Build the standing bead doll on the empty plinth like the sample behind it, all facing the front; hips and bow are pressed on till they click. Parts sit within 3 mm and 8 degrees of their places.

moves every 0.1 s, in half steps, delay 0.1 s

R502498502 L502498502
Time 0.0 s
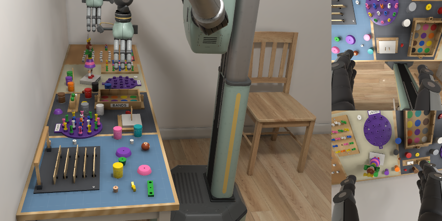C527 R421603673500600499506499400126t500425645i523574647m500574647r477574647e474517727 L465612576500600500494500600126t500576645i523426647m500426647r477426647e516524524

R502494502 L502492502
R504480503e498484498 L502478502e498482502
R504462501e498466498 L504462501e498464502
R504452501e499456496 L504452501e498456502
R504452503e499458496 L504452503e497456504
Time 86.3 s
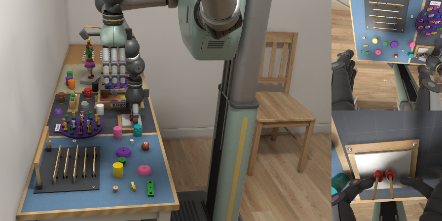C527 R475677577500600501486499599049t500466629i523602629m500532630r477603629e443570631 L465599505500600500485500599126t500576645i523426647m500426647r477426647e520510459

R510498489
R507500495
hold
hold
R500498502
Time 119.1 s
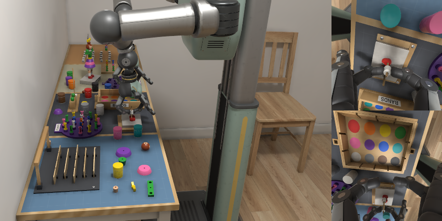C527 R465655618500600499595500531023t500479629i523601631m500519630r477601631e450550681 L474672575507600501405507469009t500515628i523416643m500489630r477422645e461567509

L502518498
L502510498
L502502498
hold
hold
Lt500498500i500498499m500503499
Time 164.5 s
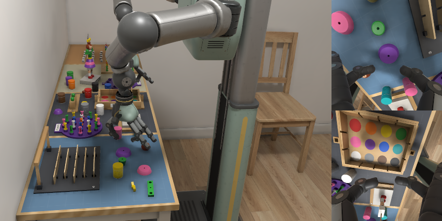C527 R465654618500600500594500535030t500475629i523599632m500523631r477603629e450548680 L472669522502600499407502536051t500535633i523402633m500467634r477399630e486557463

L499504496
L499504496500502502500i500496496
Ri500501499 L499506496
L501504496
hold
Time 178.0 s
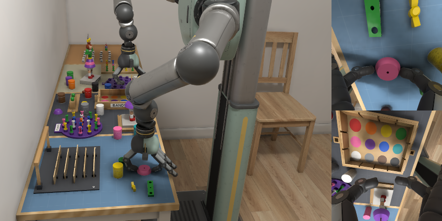C527 R465654618500600500594500535030t500475629i523602629m500523631r477603629e450548680 L491683496502600500400502503046t500533628i523399631m500469630r477401632e521568444

Lm500507501
L502502500m500505500
Lt500501500m500500501
Lt500499499i500499499m500504498r500497498
Lt500497498i500502501m500508497r500501500
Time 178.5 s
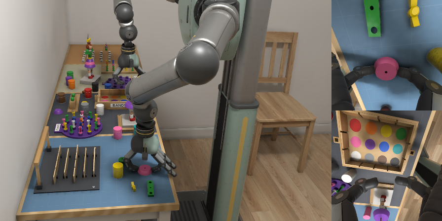C527 R465654618500600500594500535030t500475629i523602629m500523631r477603629e450548680 L491683496502600500400502503039t500528629i523400631m500472630r477401632e521568444

Lt500494498i500505504m500510496r500504503
Li500507505r500506505
Lt500494499i500507505m500510497r500506505
Li500507505r500507505
L500502502500500500500r500507505
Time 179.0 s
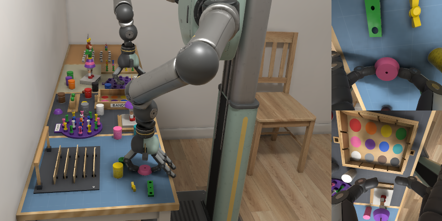C527 R465654618500600500594500535030t500475629i523602629m500523631r477603629e450548680 L492683496502600500400502503037t500528628i523405636m500474630r477407637e521568444

Lt500493498i500506504r500506504
Lr500506504
L498498502500500502500r500504503
L495482503
L489460509
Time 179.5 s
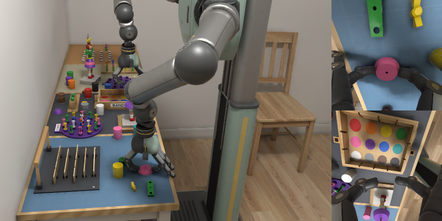C527 R465654618500600500594500535030t500475629i523602629m500523631r477603629e450548680 L491682496503600500400503503036t500528628i523410639m500474630r477412641e520568444

L479434523r500500499
L470416542e458464510
L457406561
L452408572r500504502
L450410584r500507504
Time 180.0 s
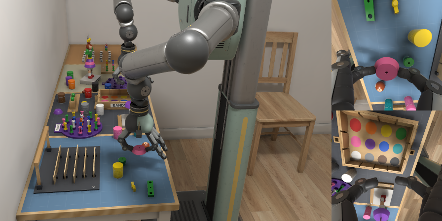C527 R465654618500600500594500535030t500475629i523602629m500523631r477603629e450548680 L481660508502600500400502503036t500528628i523416643m500474630r477413640e508559448

L453412591500500500500e398434565
L459416595e403412576
L465418596r500503501e416408585
L472422603500500502500e427412591
L479426608e438416599
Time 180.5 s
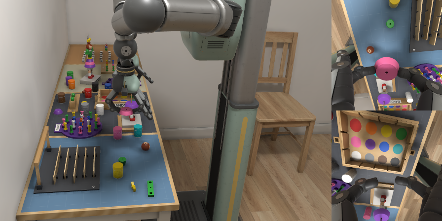C527 R465654618500600500594500535030t500475629i523602629m500523631r477603629e450548680 L470638534501600499400501503036t500528628i523416643m500474630r477421644e484537470

L489430612r500502501e450430600
L497434615e456446601
L508446616e460464602
L517458615e464474600
L521480600e471488593
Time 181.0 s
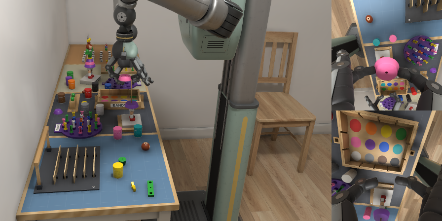C527 R465654618500600500594500535030t500475629i523602629m500523631r477603629e450548680 L469623563500600499400501503036t500528628i523416643m500474630r477422645e471522498

L522500578502502502500
L516518547
L509528521
L505520505
hold
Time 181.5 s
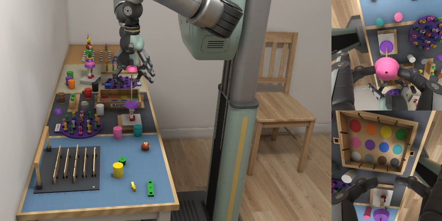C527 R465654618500600500594500535030t500475629i523602629m500523631r477603629e450548680 L473625578500600499400500504036t500528628i523416643m500474630r477423645e467524511

hold
L502498498
hold
hold
L503500496
L503500494
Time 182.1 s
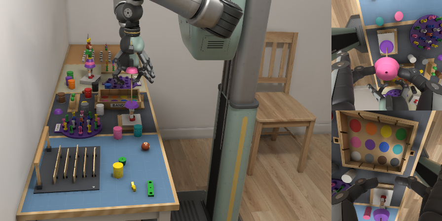C527 R465655618500600500594500535030t500475629i523602629m500523631r477603629e450548680 L473626578500600500400500504036t500528628i523416643m500474630r477423645e467525511

hold
L502498498
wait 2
L502502498502500498500
L502506500506500499500
L502508500508498497500
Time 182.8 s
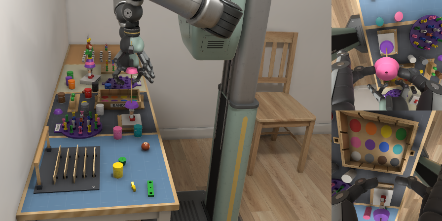C527 R465655618500600500594500535030t500475629i523602629m500523631r477603629e450548680 L473626578500600502400500504036t500528628i523416643m500474630r477423645e467526509

L502508498506500499500
L502508498
L504506501
L504506501
L502506498
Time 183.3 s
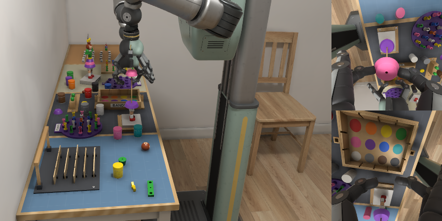C527 R465654618500600500594500535030t500475629i523602629m500523631r477603629e450548680 L473629578501600504400501504036t500528628i523416643m500474630r477423645e466528508

L502506498
hold
L502500498
hold
hold
L502514498508500499500
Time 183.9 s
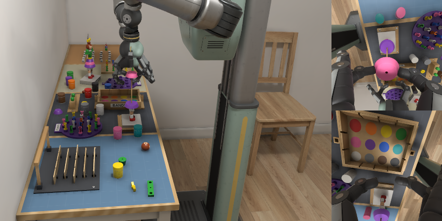C527 R465654618500600500594500535030t500475629i523602629m500523631r477603629e450548680 L473630578501600504400501504036t500528628i523416643m500474630r477423645e466529508

L502528498516500498500
L503538496531500498500
L503544496545500498500
L505548497555500497500e549602363
L505550497555500499500e564604367
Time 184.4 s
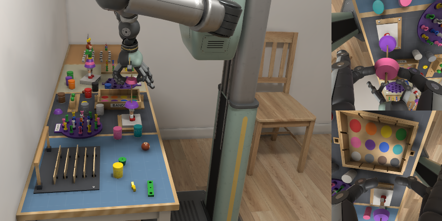C527 R465655618500600500594500535030t500475629i523602629m500523631r477603629e450548680 L473640579504593536400502504037t500528628i523416643m500473630r477423645e471547483

L505546497546498500500
L505542497534498501500
L504548501518500500500
L502550500
L502544500
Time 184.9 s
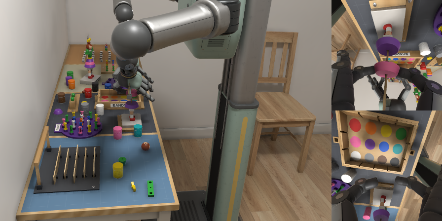C527 R465654618500600500594500535030t500475629i523602629m500523631r477603629e449548679 L473651579503581559400501504037t500528629i523416643m500473630r477423645e482566468

L504532501
L504516499
hold
L504500499
hold
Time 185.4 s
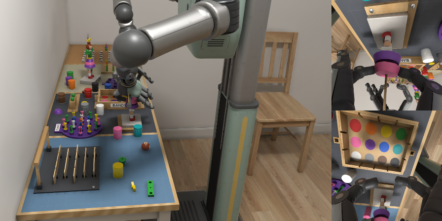C527 R465654618500600500594500535030t500475629i523602629m500523631r477603629e449548679 L473657579503581559400501504037t500528629i523416643m500473630r477423645e482569468

R498498498500502500500t500499500m500502500 Lt500495498i500496498m500508497
R485500494500512500500t500495500m500505500 Lt500498499i500499499m500503499
R467500489500524500500t500491501m500509500 L504498499500502500500t500501500i500499500m500499500
R444502482498540498500
R424504478498556498500 L502498500500500500500t500501500i500503502
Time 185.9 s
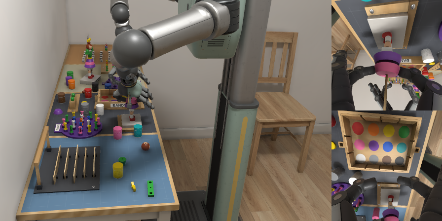C527 R455655615501600499599499512045t500468629i523602629m500531631r477603629e449548679 L473657579504581559400501504040t500530629i523415642m500472630r477423645e482569468

R405508473498568500500 Lm500499500
R393510469498576500500t500499500e487508474 Lt500503500i500498499m500496500r500495498
R389510467498580500500 Lt500504500i500490493r500487493
R389512467498580502500 Li500485490r500482489
R389516469498580502500 Li500489492r500483489
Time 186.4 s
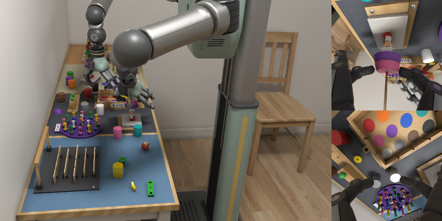C527 R428658607501600497586498449048t500466629i523602629m500532631r477603629e446552672 L473657579503581559400501504046t500533629i523411640m500469630r477413640e482569468

R389518469498578502500 L502496500t500501500r500487491
R389522469498578502500 L503480496i500491492r500491493
R393526469499578504500 L503464490496500499500
R409532473499566504500e490534424 L506456473488500500500i500492493
R428536478499552504500 L506454452480500501500i500494495r500497498
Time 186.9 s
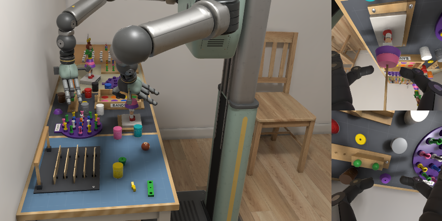C527 R396666599498600496526497404048t500466629i523602629m500532631r477603629e442562654 L474650574503584554400501504048t500534629i523402633m500468630r477400632e483563467

R455534488499532504500 L510470427467500502500
R478528495499516504500 L513488405459500503500r500498498e500436502
R494516501500506502500 L513506393453500502500e495444507
R500504502500502502500 L513520389451500501500i500499499e490462513
L511528403458500500500i500499499e485480518
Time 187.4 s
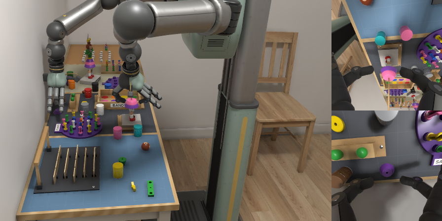C527 R392671597496600496514497401048t500466629i523602629m500532631r477603629e442567647 L476650546501598518400500503048t500534629i523398630m500468630r477397629e483549467

L509528416464500501500e483486520
L508524441472500500500e481496522
L505516460482500502500
L504508482490500501500
L503502494
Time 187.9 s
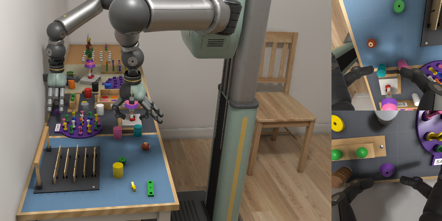C527 R392671597496600496514497401048t500466629i523602629m500532631r477603629e442567647 L477655534501600500400501503048t500534629i523399630m500468630r477398629e480547470

hold
L502498502
hold
hold
L501498504
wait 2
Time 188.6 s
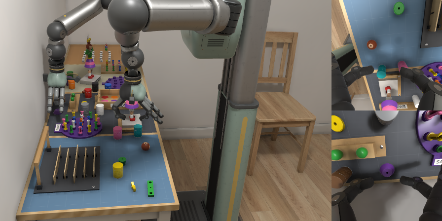C527 R392671597496600496514497401048t500466629i523602629m500532631r477603629e442567647 L477655534501600500400501503048t500534629i523399630m500468630r477398629e480547471

hold
R496512501
R492528501
R494540501 L502500502
R498540502
R502534502
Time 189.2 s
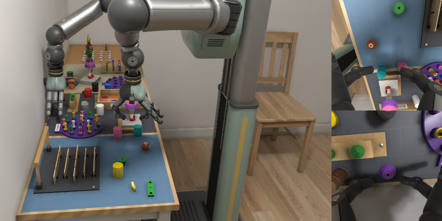C527 R390679598496600497514497401048t500466629i523602629m500532631r477603629e443572643 L477655534501600500400501503048t500534629i523399630m500468630r477398629e479548471

R502524500
R504512501
Rt500499501
hold
hold
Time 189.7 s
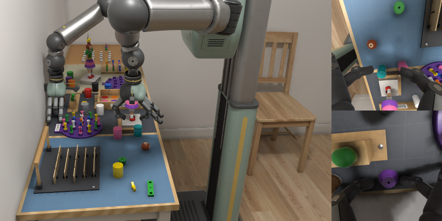C527 R390682597496600497514497401048t500467629i523602629m500532631r477603629e443574641 L477655534501600500400501503048t500534629i523399630m500468630r477398629e479548471

Rt500502501m500497500 L502498500
R504502503t500506500m500493500
Rt500509500m500490500
Rt500512500m500488500
Rt500502500m500498499r500499501
Rt500503499i500497503m500497498r500496504
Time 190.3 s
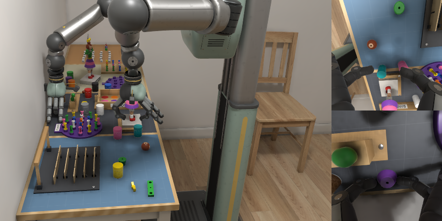C527 R390683598496600497514497401030t500475628i523602629m500522631r477603629e443574641 L477655534501600500400501503048t500534629i523399630m500468630r477398629e480547471

Rt500502499i500494505m500497498r500494505
Rr500494505
Rt500503500i500494505m500496499r500494505
Rt500504499i500494505m500494498r500494505
Rt500505499i500494505m500493498r500494505
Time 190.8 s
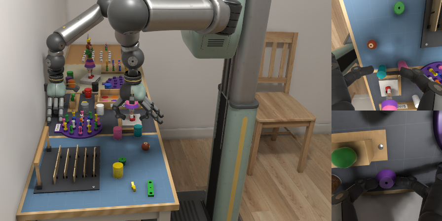C527 R390683598496600496514497401029t500475628i523598633m500522630r477597634e443574642 L477655534501600500400501503048t500534629i523399630m500468630r477398629e480547471

Ri500493505r500494504
Rt500504499i500493505m500495499
R505492505t500503499i500496503m500496499r500498502
R507474507r500497502
R509446505
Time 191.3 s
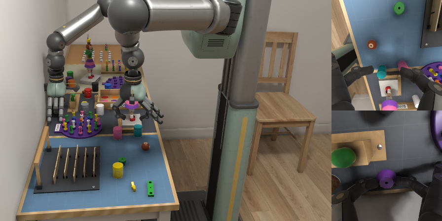C527 R390681598496600496514496401028t500476628i523594637m500522630r477592637e443573644 L477655534501600500400501503048t500534629i523399630m500468630r477398629e480547471

R510416501
R514398498500494500500
R519386495500486500500i500501499e495430524
R536386489502476500500e499428522
R561394484502466498500e503426521
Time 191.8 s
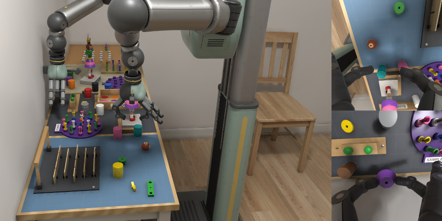C527 R395653596495600496525497403028t500476628i523593637m500522630r477591638e442556653 L477655534501600500400501503048t500534629i523399630m500468630r477398629e480548471

R579406483502458498500i500499501e507420519
R590416480502452500500e512416516
R600424477502446500500e515422510
R606430476500444498500i500501499e516434504
R610438477500442498500e516444502
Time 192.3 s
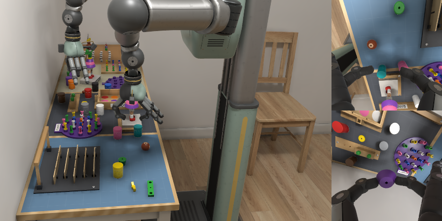C527 R420630590497600496566499425028t500476628i523592638m500522630r477591638e445534659 L478655534501600500400501503048t500534629i523399630m500468630r477398629e480547471

R612446475502440498500
R617452472502436498500
R619460470500436498500
R619470472500436500500
R621480472500434500500e506474458
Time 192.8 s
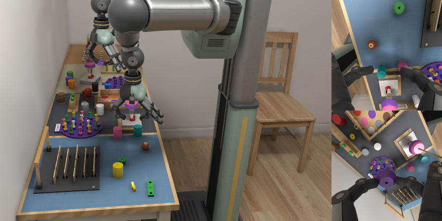C527 R448619583498600495595500469028t500476628i523591639m500522630r477591638e448524655 L477655534501600500400501503048t500534629i523399630m500468630r477398629e480547471

R608498474500442500500e503482452
R592516478500452498500
R562530488500466498500
R533534494500482498500
R512526500500494500500
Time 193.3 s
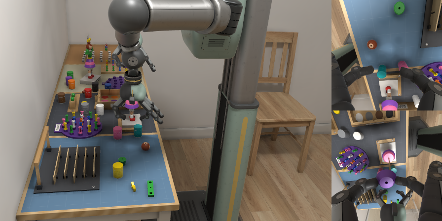C527 R472622577500600496599501513028t500476628i523591639m500522630r477591638e448523643 L478655534501600500400501503048t500534629i523399630m500468630r477398629e480547471

R504512501498498500500
R504502503
hold
hold
R502502500
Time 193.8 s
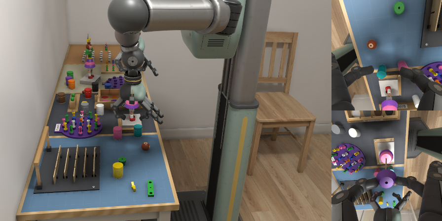C527 R473625577500600495599500515028t500476628i523591639m500522630r477591638e447525643 L478655534501600500400501503048t500534629i523399630m500468630r477398629e480547471

R500506500
R500508500498500500500
R502508500
R502508500
R502508500
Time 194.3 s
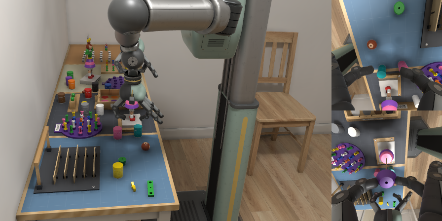C527 R473627577500600495599500515028t500476628i523591639m500522630r477591638e446527643 L477655534501600500400501503048t500534629i523399630m500468630r477398629e480547471

R502506500
R502506502
R502506502
R502504502
hold
